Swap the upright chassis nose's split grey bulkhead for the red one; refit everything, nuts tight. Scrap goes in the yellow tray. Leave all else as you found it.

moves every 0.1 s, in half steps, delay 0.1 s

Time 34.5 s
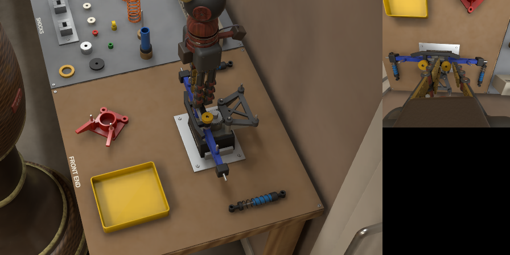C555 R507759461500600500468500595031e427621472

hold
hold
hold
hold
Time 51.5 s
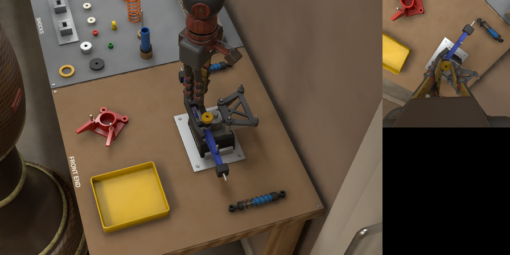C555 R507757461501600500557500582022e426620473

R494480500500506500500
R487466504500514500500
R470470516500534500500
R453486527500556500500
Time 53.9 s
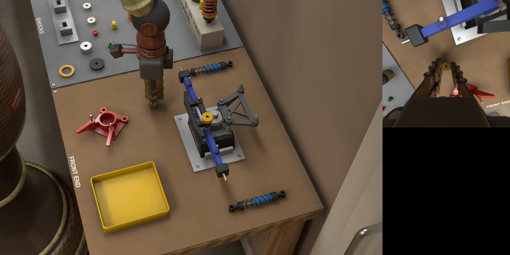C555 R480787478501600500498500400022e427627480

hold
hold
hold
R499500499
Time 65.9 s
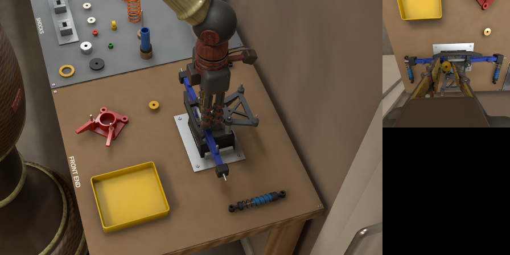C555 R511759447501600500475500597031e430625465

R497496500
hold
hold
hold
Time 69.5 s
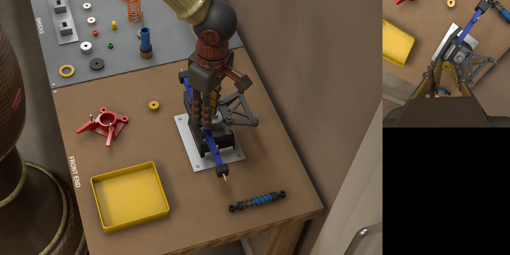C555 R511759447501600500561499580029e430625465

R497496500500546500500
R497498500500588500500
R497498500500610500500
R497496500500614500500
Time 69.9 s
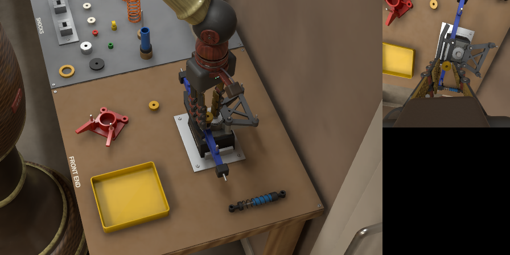C555 R511759447501600500588499547031e430625465

R499496499500614500500
R499496499500612500500
R499498499500612500500
R497496500500612500500
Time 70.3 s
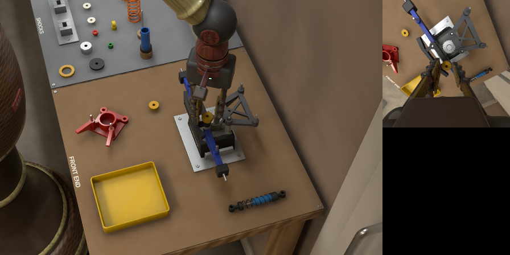C555 R511759447501600500594499466031e430625465

R497496500500614500500
R497496500500614500500
R497498500500612500500
R497498500500612500500
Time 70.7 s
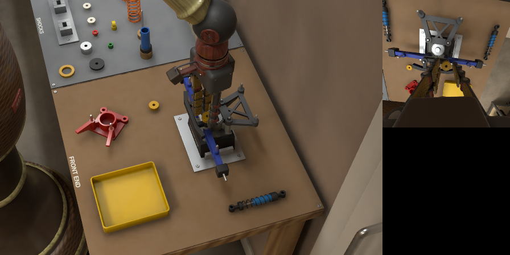C555 R511759447501600500537500407031e430625465

R499496499500612500500
R499496499500614500500
R497496500500614500500
R496498499500612500500
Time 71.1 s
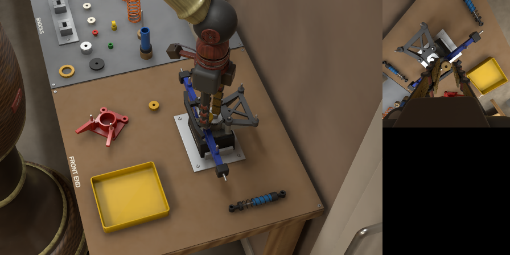C555 R512759447501600500456500410031e430625465

R496496499500612500500
R497496500500614500500
R497496500501614499500
R497498500501612499500
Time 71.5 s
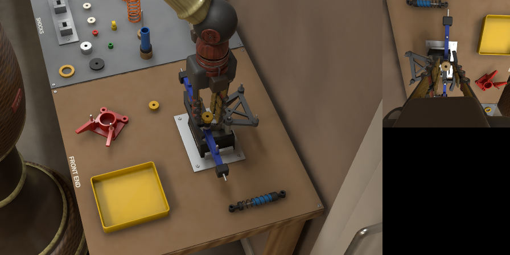C555 R511759447501600500404500472031e430625465

R499496499500612500500
R499496499500612500500
R499496499500612500500
R496498499500614500500
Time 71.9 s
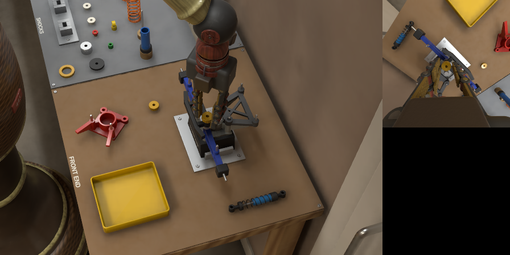C555 R512759447501600500415501552031e430625465

R497496500500614500500
R497496500500606500484
R497496500500566500500
R497498500500524500500
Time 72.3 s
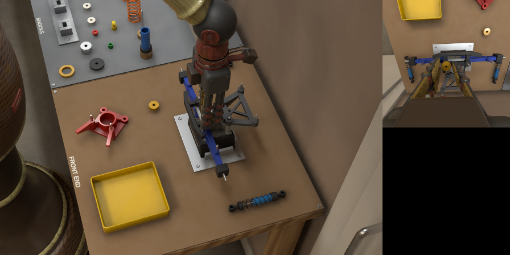C555 R511759447501600500476500597031e430625465

hold
hold
hold
hold
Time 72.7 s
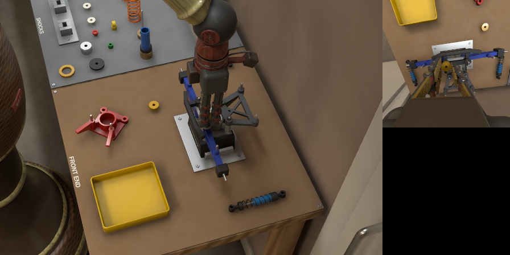C555 R511759447501600500480500598023e430625465

hold
hold
R497496500500500500490
R497496500500494500500
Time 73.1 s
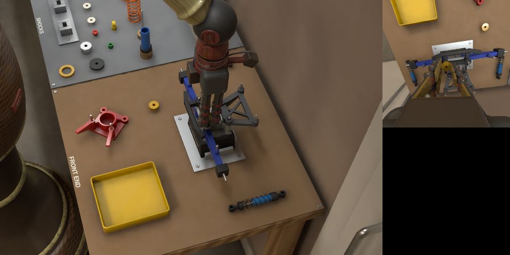C555 R511759447501600500480500598022e430625465

R497496500500454500500
R497496500500412500500
R497496500500392500500
R497496500500388500500
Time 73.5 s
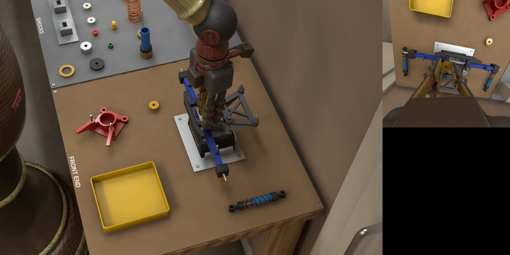C555 R511759447501600500441500581022e430625465

R497496500500386500500
R497496500500386500500
R497496500500388500500
R497496500500388500500
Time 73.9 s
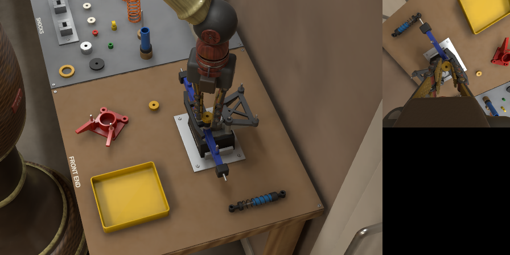C555 R512759447501600500401501510022e430625465

R496496501500386500500
R496496501500386500500
R494496500500386500500
R494496500500388500500
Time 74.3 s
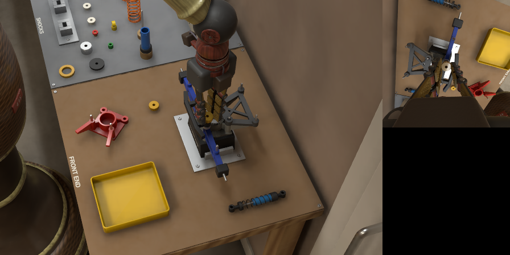C555 R512759447501600500426501433022e430625465

R494496500500388500500
R494494500501386501500
R494494500501386501500
R494494500499388501500
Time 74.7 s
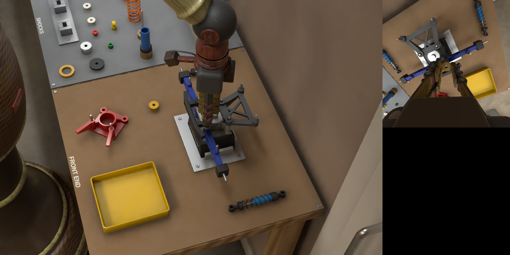C555 R512759447501600500500500400022e429625465

R496494499499388501500
R496494499500386500500
R496494499500386500500
R494494497500388500500
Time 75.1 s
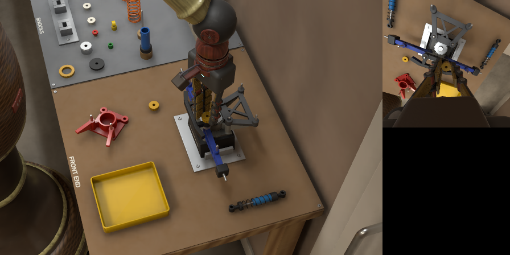C555 R512759447501600500574499433022e429625465

R496494499499388501500
R496494499499386501500
R496494499500386500500
R497494497500388500500
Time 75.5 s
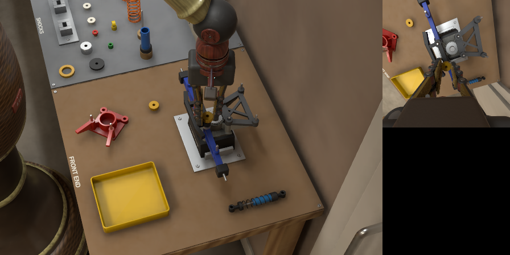C555 R512759447501600500600499510022e429625465

R497494497500388500500
R497494497500394500510
R497494497500434500509
R497494497500476500500
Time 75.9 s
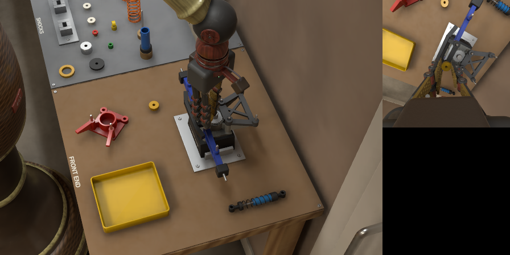C555 R511759447501600500565499576022e429625465

hold
R497498500500508500500
R497498500500548500500
R497498500500590500500
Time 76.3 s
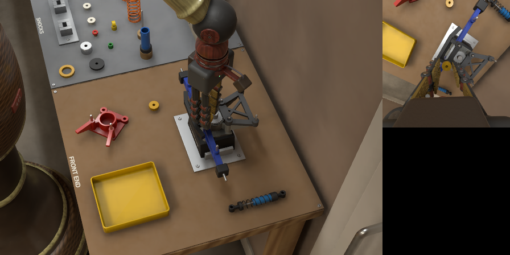C555 R511759447501600500566499575031e429625465

R499496499500610500500
R499498499500612500500
R497496500500612500500
R497498500500612500500
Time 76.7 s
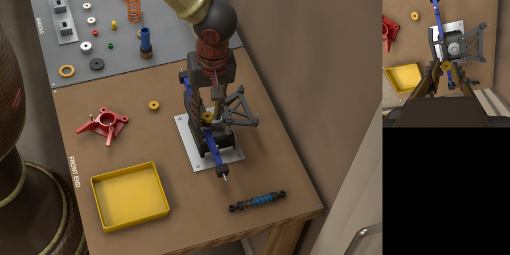C555 R512759447501600500600499506031e430625465

R497496500500612500500
R497496500500614500500
R499496499500614500500
R499498499500612500500
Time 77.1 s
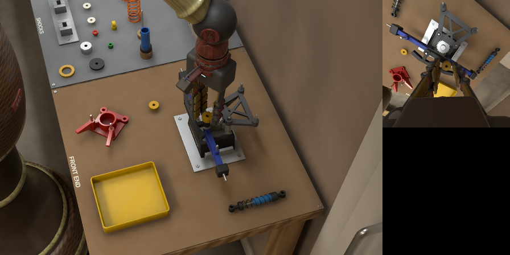C555 R511758447501600500571499430031e429625465

R497498500500612500500
R497496500500614500500
R496496499500614500500
R496496499500612500500
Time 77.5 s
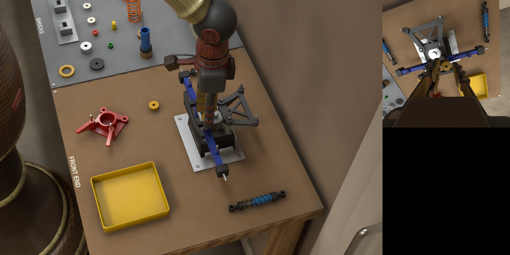C555 R512759447501600500495500400031e430625465

R497496500500612500500
R499496499500612500500
R499496499500614500500
R497498500500614500500
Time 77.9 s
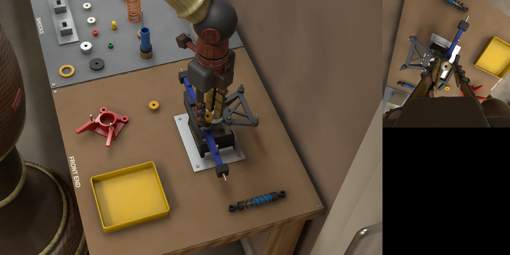C555 R512759447501600500423500436031e430625465

R497498500500612500500
R497496500500612500500
R497496500499614499500
R497496500499614499500
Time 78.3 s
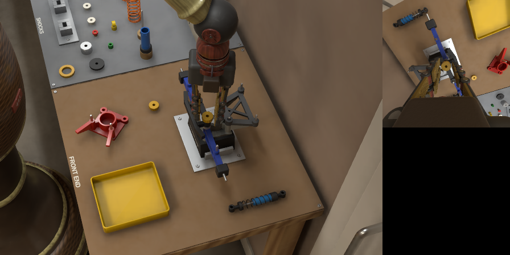C555 R512759447500600500401500514031e430625465

R496498499501612499500
R499496499501612499500
R499496499500612500500
R499496499500606500484
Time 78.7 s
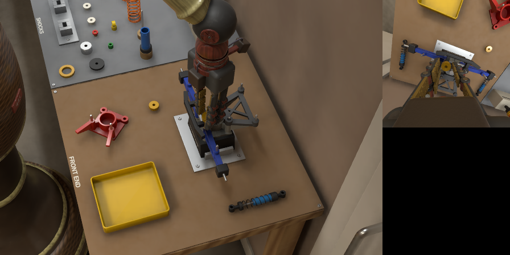C555 R512759447501600500444500583031e429625465

R497498500500568500500
hold
R497496500500504500500
hold
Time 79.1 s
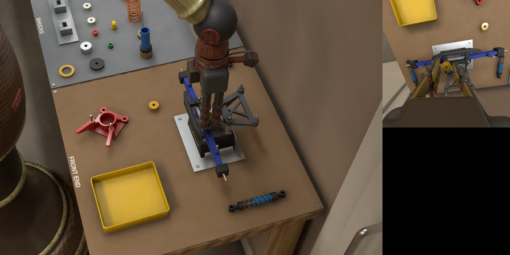C555 R512759447501600500481500598031e430625465

hold
hold
hold
hold
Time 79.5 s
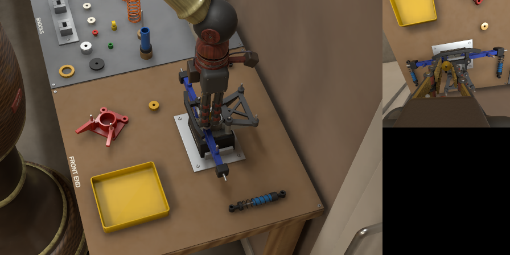C555 R512759447501600500482500598023e430625465

R497496500500500500490
hold
Re513498499
R494496500
hold
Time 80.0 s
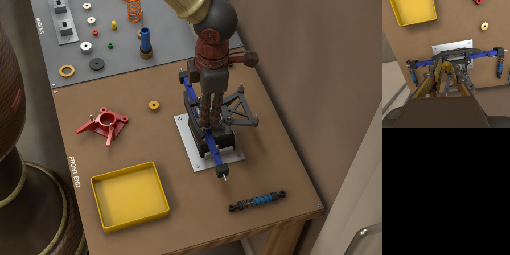C555 R512759447501600500482500598022e430625465

hold
hold
hold
R494496500500452500500
R494494500500406500500
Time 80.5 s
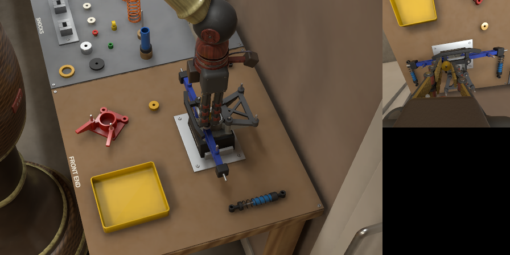C555 R512759447501600500482500598022e430624465

R494494500500388500500
R496494501500386500500
R496494501500386500500
R494494500500386500500
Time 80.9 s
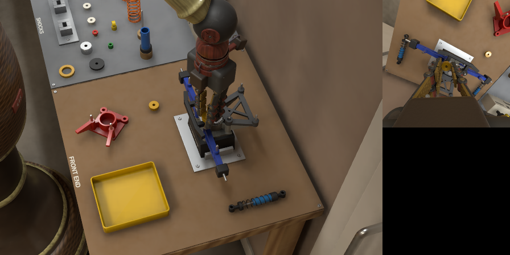C555 R512759447501600500420501560022e430624465

R494494500500384500500
R494494500500384500500
R494494500500386500500
R494494500500386500500
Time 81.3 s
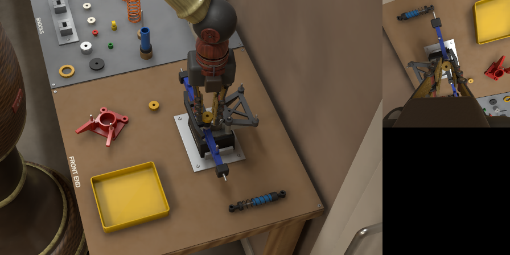C555 R512759447501600500402501480022e429624465

R494494500500384500500
R494494500500384500500
R494494500500386500500
R494494500499386501500
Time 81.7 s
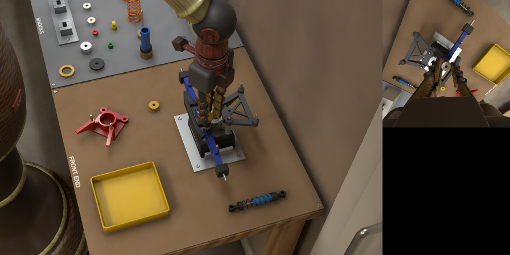C555 R512758447502600500449501414022e429624465

R494494500499386501500
R494494500499386501500
R494494500499384501500
R493494499499384501500
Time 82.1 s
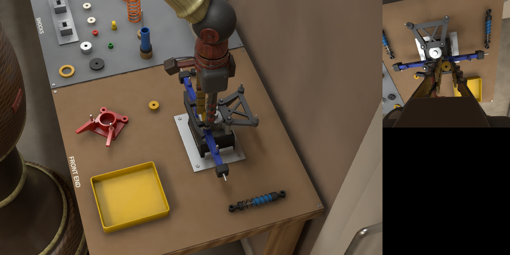C555 R512758447502600500529500404022e429624465

R493494499499386501500
R493494499499386501500
R493494499499384501500
R494494500499384501500
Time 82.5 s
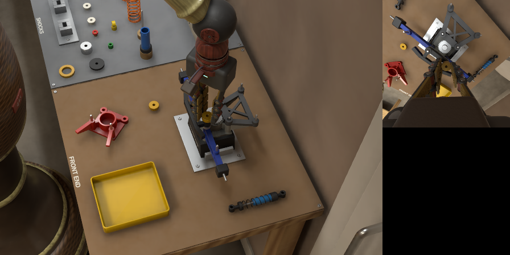C555 R512758447501600500591499458022e429624465

R494494500500386500500
R496494499500386500500
R496494499499386501500
R496494499500392500510
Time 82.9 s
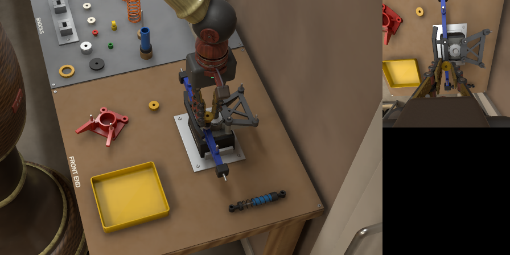C555 R512758447501600500592499539022e429624465

R496494499500432500509
R496494499500474500500
hold
R497496500500508500500
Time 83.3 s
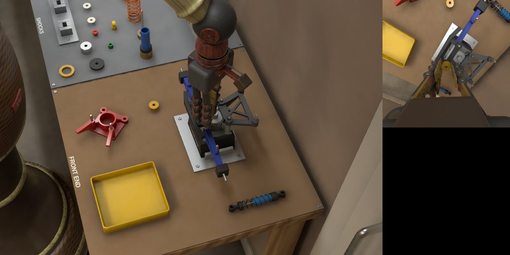C555 R511758447501600500561499579025e429624465

R499498499500546500500
R499498499500586500500
R499498499500606500500
R497496500500608500500
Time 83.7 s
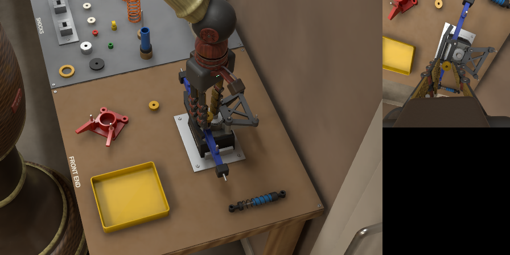C555 R511758447501600500583499555031e429624465

R497496500500608500500
R497496500500610500500
R497496500500610500500
R499496499500608500500
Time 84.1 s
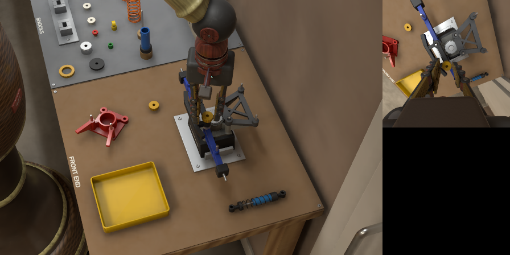C555 R511758447501600500598499478031e429624465

R499496499500608500500
R497498500500610500500
R497498500500610500500
R496496499500610500500
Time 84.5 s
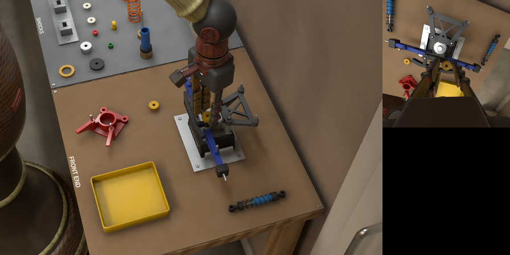C555 R511758447501600500552499415031e429624465

R497496497500608500500
R499496499500608500500
R497496500500610500500
R497496500501610499500
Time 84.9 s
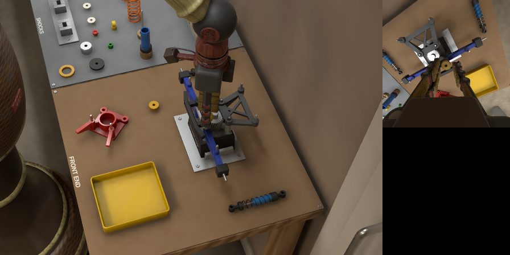C555 R511758447501600500474500403031e430624465

R497496500501608499500
R497496500500608500500
R499498499500610500500
R499498499500610500500
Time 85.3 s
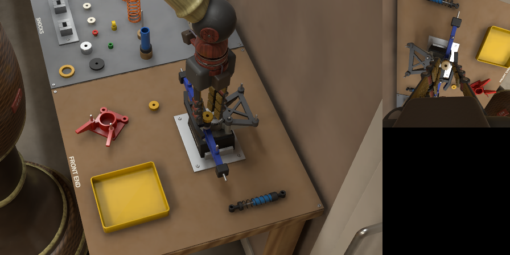C555 R511758447501600500412501452031e429624465

R497496500500610500500
R497496500500608500500
R497496500500608500500
R496496499500602500484
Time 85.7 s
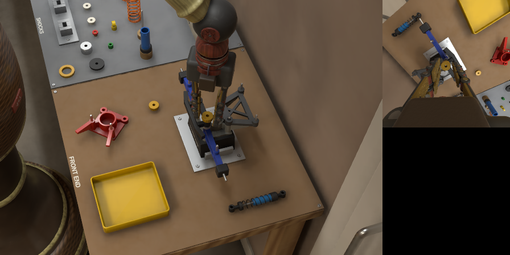C555 R511758447501600500405501530031e430624465

R499496499500566500500
hold
R497498500499504499500
hold
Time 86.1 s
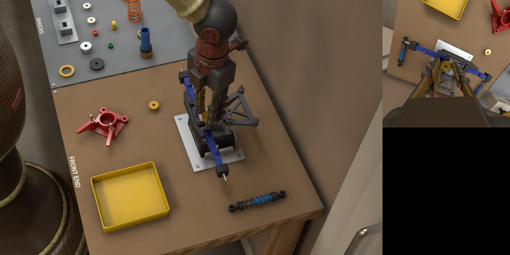C555 R511758447500600500430500572029e430624465

hold
hold
hold
R497496500500454500490
